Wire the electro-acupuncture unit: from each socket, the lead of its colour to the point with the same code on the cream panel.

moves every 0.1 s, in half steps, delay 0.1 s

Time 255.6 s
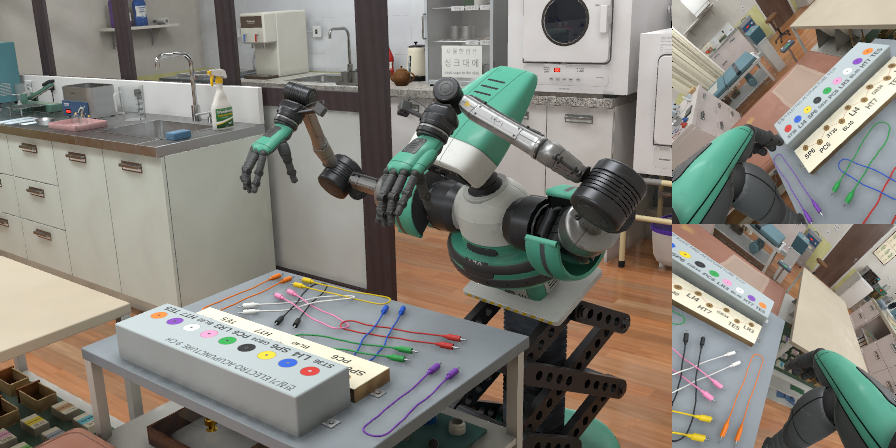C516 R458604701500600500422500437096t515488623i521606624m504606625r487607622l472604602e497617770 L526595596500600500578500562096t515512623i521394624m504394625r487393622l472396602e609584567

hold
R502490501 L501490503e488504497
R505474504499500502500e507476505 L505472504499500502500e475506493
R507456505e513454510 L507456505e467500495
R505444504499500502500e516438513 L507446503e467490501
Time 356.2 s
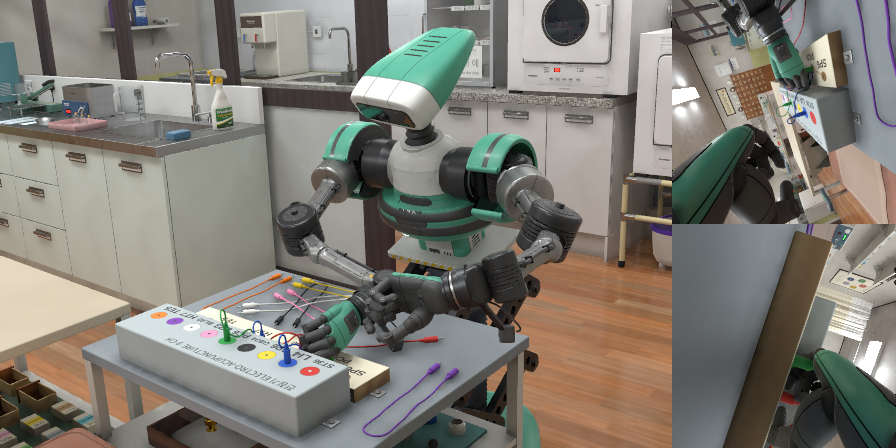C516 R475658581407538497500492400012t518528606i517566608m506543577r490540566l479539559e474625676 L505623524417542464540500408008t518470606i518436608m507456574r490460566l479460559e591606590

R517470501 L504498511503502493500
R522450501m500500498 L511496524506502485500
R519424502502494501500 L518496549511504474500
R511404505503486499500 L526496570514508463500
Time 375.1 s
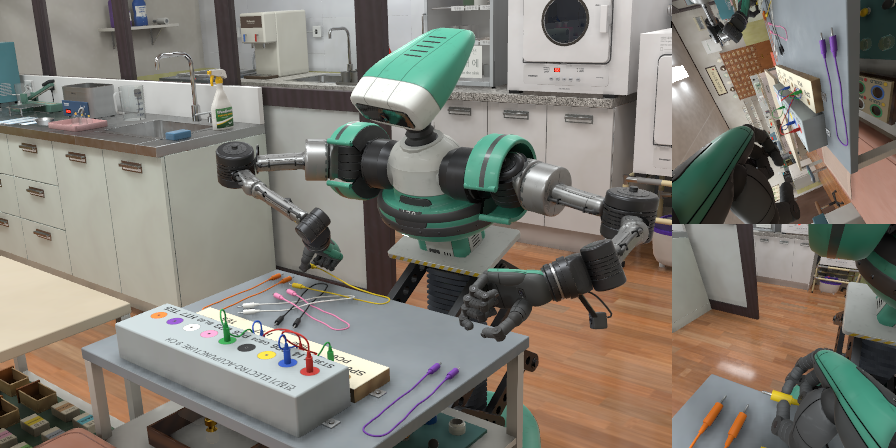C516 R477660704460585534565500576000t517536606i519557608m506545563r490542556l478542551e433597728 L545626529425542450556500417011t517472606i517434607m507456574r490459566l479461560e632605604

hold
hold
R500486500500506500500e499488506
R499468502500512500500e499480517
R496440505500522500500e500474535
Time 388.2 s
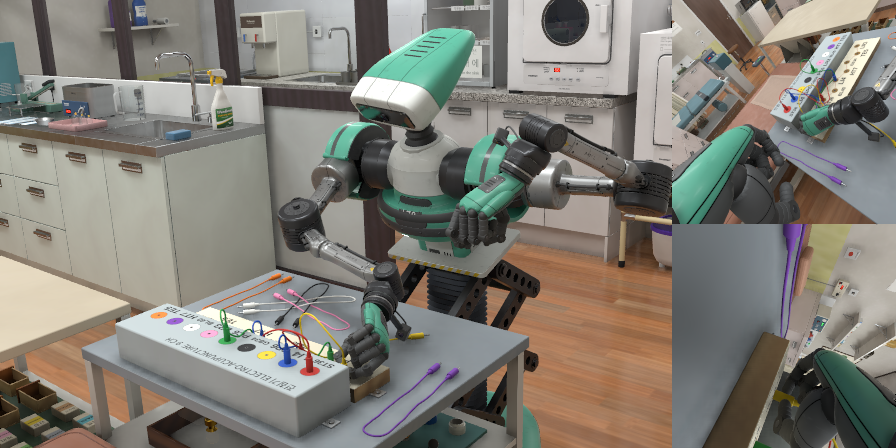C516 R495657562421543456549500413000t516537606i518557608m506545562r490543556l478542551e474622674 L554606568498600506595500531011t517471606i517435608m507456574r490459566l479461560e641595612

Rt500498500 Lt501495498i501505498m500500499r500500499l500500499
Rt500498500i500502500 Lt500501501i500499501m499500501r500500501l500500501
Rt501498500i500502500
Rt500494500i499506499m500500502r500499501l500499501 Lm500500501r500500501
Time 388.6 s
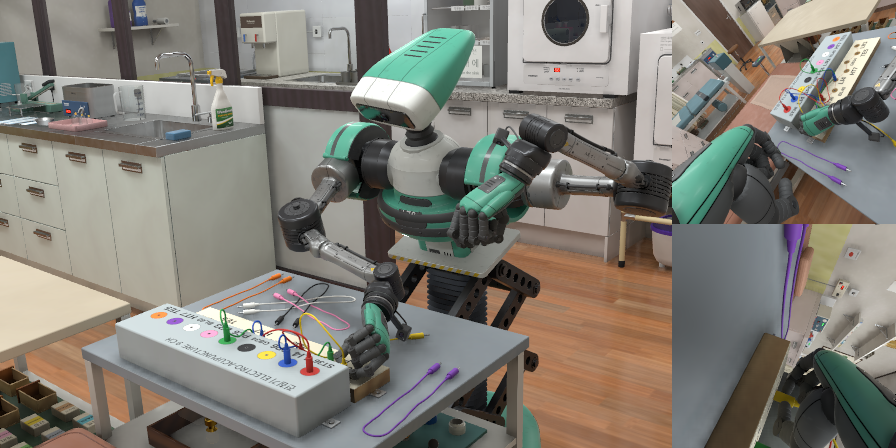C516 R495658562421543456549500413002t516535606i518559609m506545562r490543556l478542551e475622674 L554606568498600506595500531004t518467605i518439607m506456573r490460565l479461559e641595612

Rt501492501i499507499m500499506r500500503l500500503
Rt501495500i499505499m500498507r500499505l500499504
Rm500499507r500496505l501498506
Rm500500506r500498506
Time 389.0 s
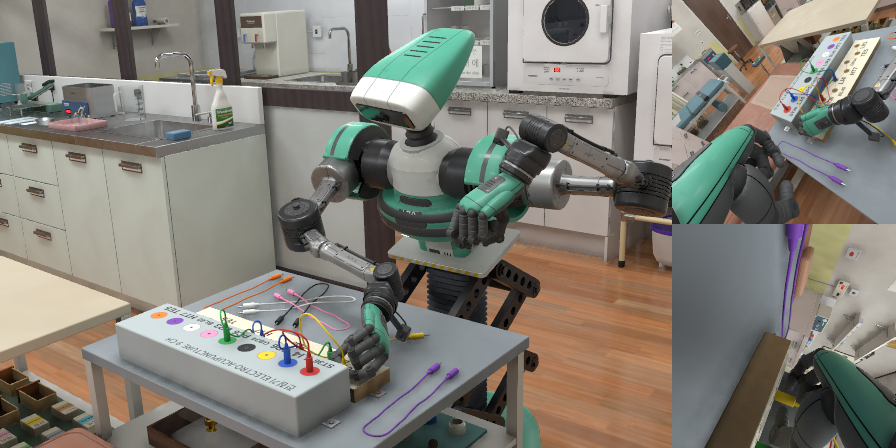C516 R495658562421543456549501413012t517528606i517566608m506543569r490542560l478541554e475622674 L554606568498600506595500531008t517470607i518436608m506456574r490459566l479461560e641595612

R502498501i500499500r500500503l500499502
R502496501r500501503l500500502
R505492504m500500501r500500502
R510488507 L499500502
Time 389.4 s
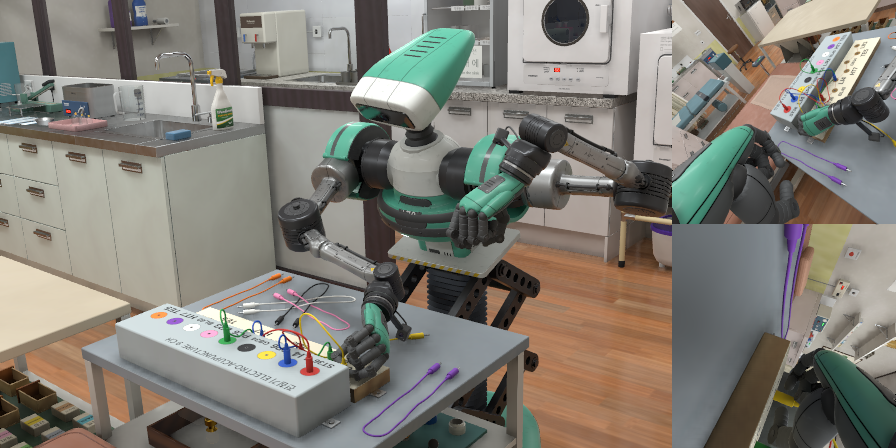C516 R495658562421543456549501413012t517528606i517566608m506543573r490541564l478540558e475622674 L554606568498600506595500531008t517470607i518436608m506456574r490459566l479461560e641595612

R513472510 L497500507502506501500
R514452513l501499501 L494502513504516502500
R505428518500498500500 L488504523508530501500
R493408525500496500500e460458511 L480510535513540501500
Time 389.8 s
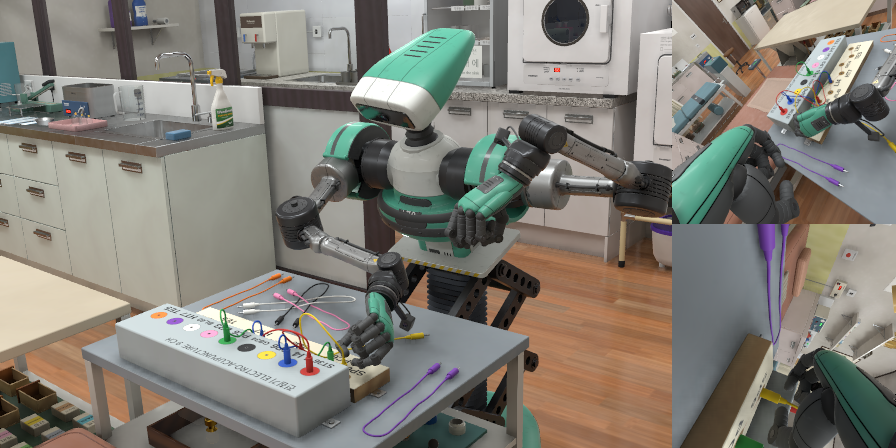C516 R497652564421543456549500413011t517528606i517566608m506543574r490541566l478539559e473620674 L553606569498600507597500526008t517470607i518436608m506456574r490459566l479461560e641595612

R470404535502490501500e439452526 L476516546514548502500
R449410543502486501500e424458545 L473522552515550500500
R425428548501484498500e413470565 L472528555514550497500
R408446552501484498500e413476580 L468534558514550497500e460522472
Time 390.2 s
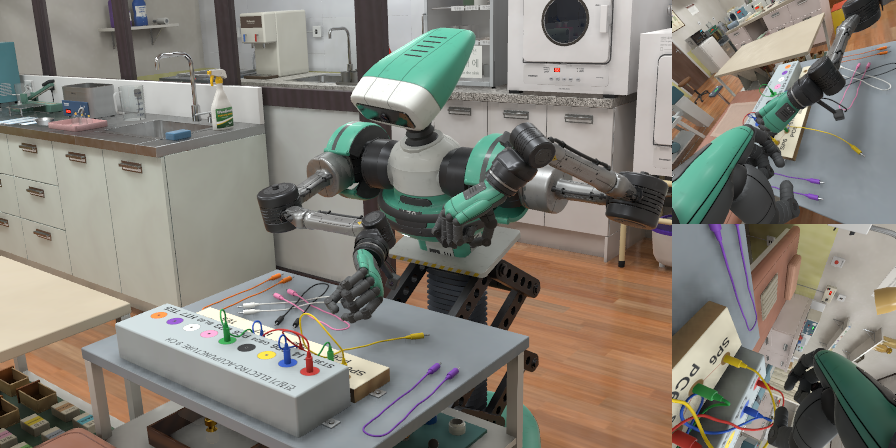C516 R490630572425543449557501418011t517528606i517566608m506543574r490540566l479539560e456610684 L548610580502598519599500488008t517470607i518436608m506456574r490459566l479461560e633601604

R396466553500486500500e417482591 L467542560515552496500e457524473
R392476553500486500500e427484599 L467546562515552496500
R389488554500486500500e438488602 L467554562514550493500
R389492554500488500500e449486602 L467556560512550492500
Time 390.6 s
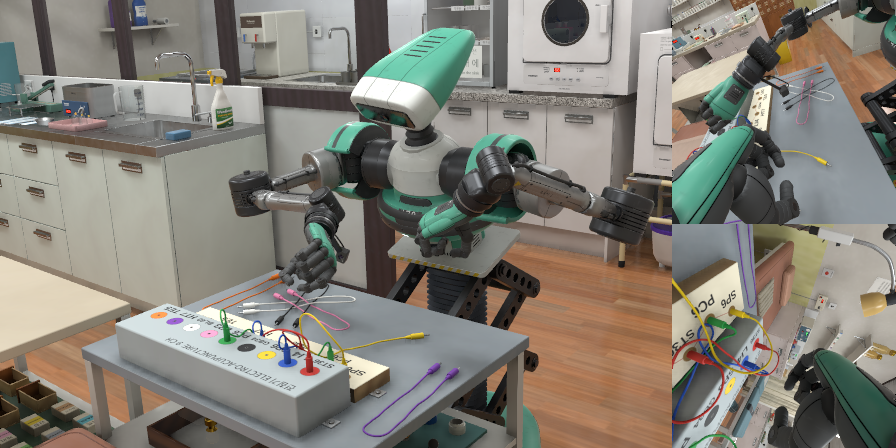C516 R472624582431543442564501424011t517528606i517566608m506543574r490540566l479539560e444607699 L543618592513596525590500456008t517470607i518436608m506456574r490459566l479461560e625605600

R389498554500488500500e460484598 L471562557513550490500
R388502552500488500500e470480594 L472568553511550490500
R392502547501490498500 L472572549509550489500
R402504545503490499500 L476574544509550489500
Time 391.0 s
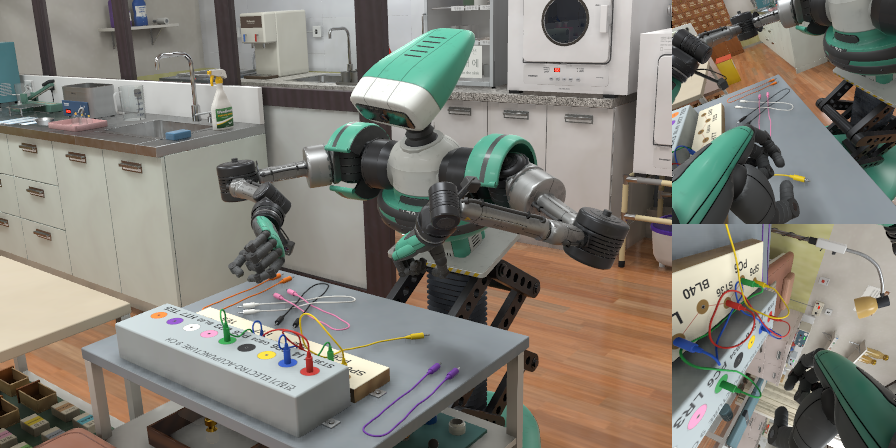C516 R448623593436542435571500430011t517528606i517566608m506543574r490540566l479539560e434604720 L537632604529592526567500426008t517470607i518436608m506456574r490459566l479461560e612614595

R426502535500492500500 L481578538507550488500e431526492
R451500522 L485580530506550487500e437506490
R478500510 L489578521505544489500e445494491
L492570514504534491500e454494495
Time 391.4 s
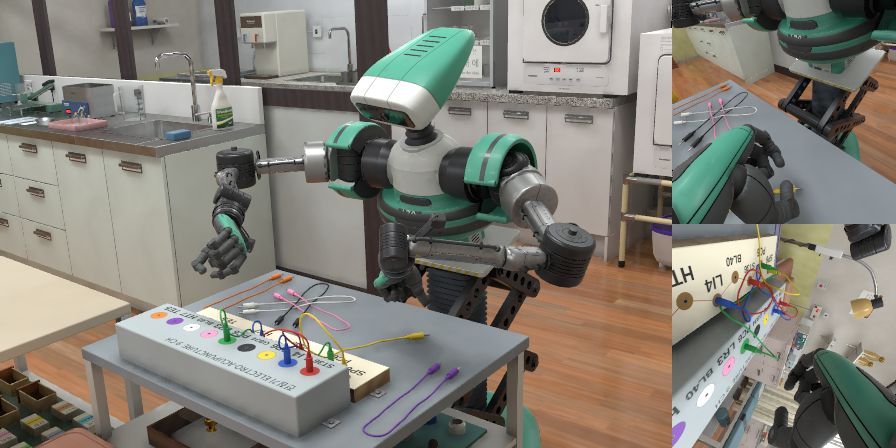C516 R432623600440542432575500434011t517528606i517565608m506543574r490540566l479539560e433600732 L533648612546587517534500406008t517470607i518436608m506456574r490459566l479461560e597619593

L497548507502520496500e473494497
L500528504501508498500e488496497
L499512502500502500500
R500498500 L500504500
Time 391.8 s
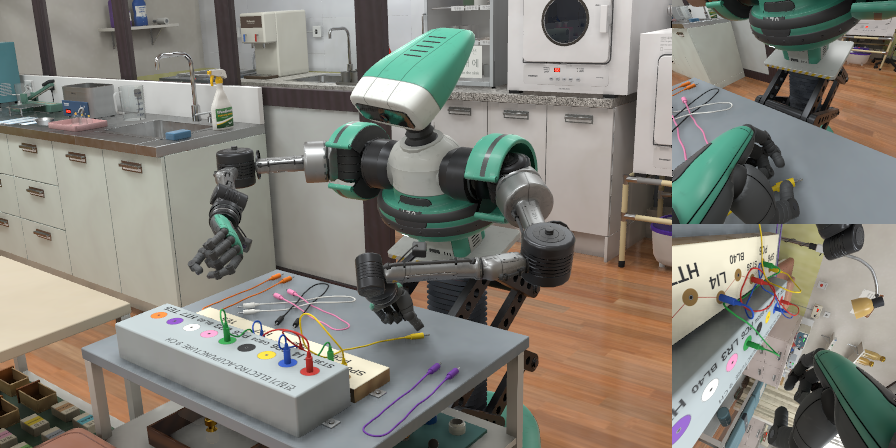C516 R431623601440542432575500434011t517528606i517565608m506543574r490540566l479539560e433600732 L532660614552585510518501402008t517470607i518436608m506456574r490459566l479461560e590618592

hold
hold
L500506500498500499500
L498516499498502499500
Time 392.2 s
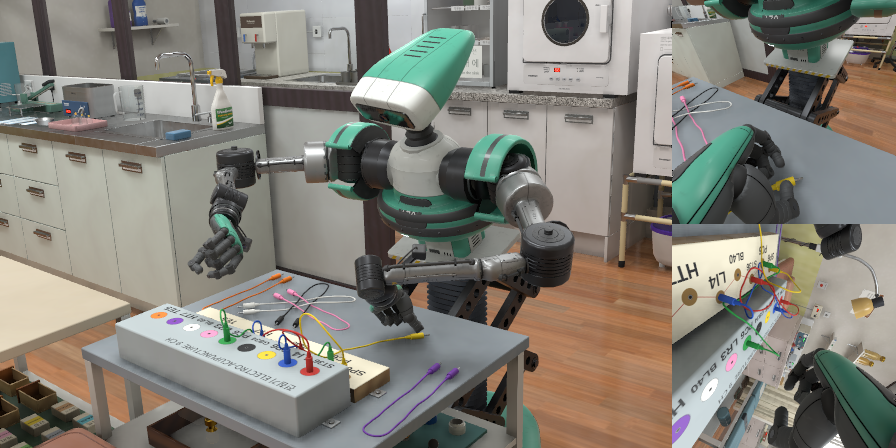C516 R431623601440542432575500434011t517528606i517565608m506543574r490540566l479539560e433600732 L532660614552585510517501402008t517470607i518436608m506456574r490459566l479461560e590618592

L496526498
L496530498499502502500
L498526499
L499520502
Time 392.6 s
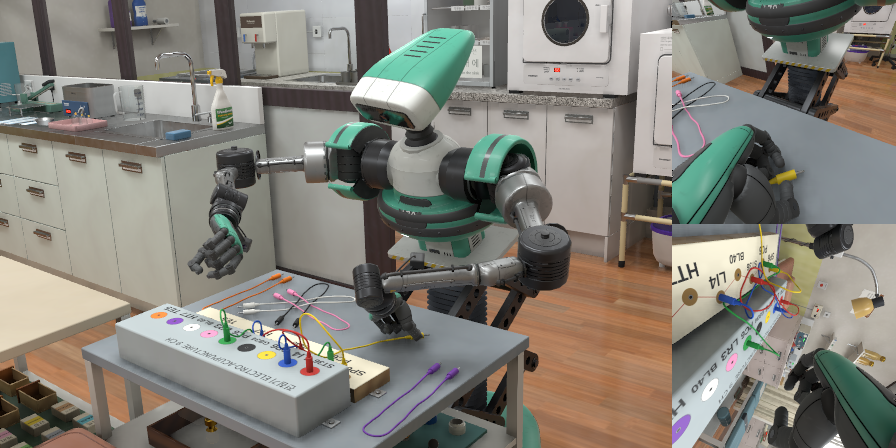C516 R431623601440542432575500434011t517528606i517565608m506543574r490540566l479539560e433600732 L532665614552585508516500401008t517470607i518436608m506456574r490459566l479461560e589620593

L501514503
L502508501
hold
Li499500500
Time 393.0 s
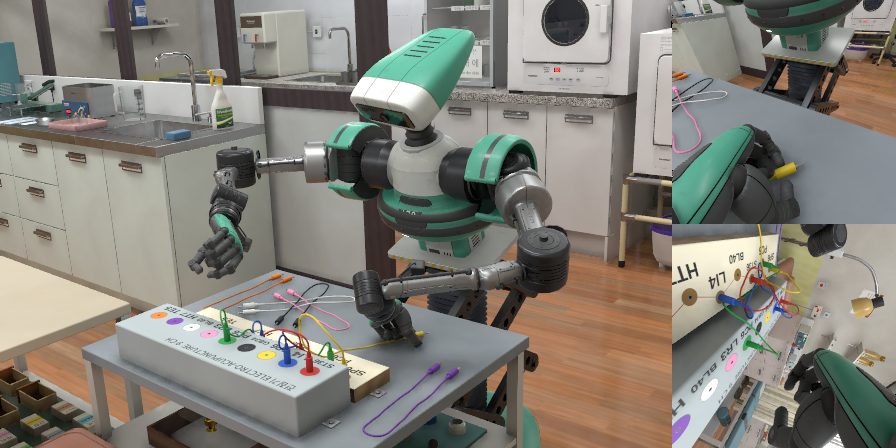C516 R431623601440542432575500434011t517528606i517565608m506543574r490540566l479539560e433600732 L531668614552585508516500401008t518470606i518436608m506456574r490460566l479461560e589621593

hold
hold
Lt499497500i500502500
Lt499495500i500504500
hold
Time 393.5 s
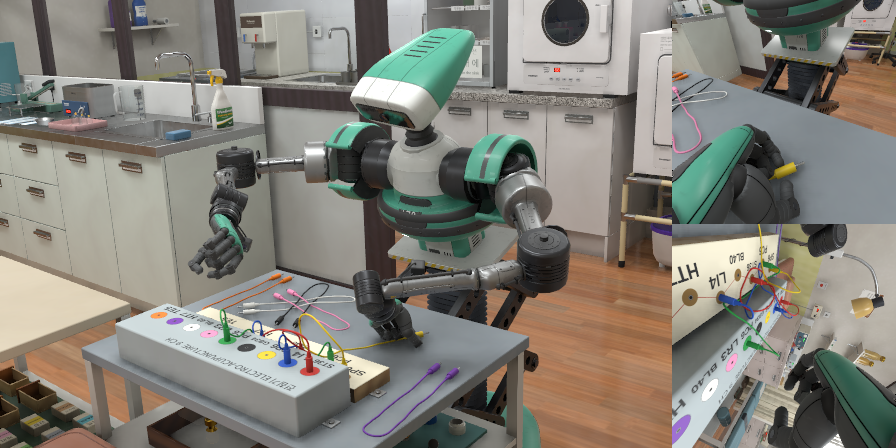C516 R431623601440542432575500434011t517528606i517565608m506543574r490540566l479539560e433600732 L531668614552585508516500401007t518469606i518437607m507456574r490460566l479461560e589621593

Li500504501
Li500504501
Lt500500501i500499501
Lt500497498i501504498m500500499r500500499l500500499
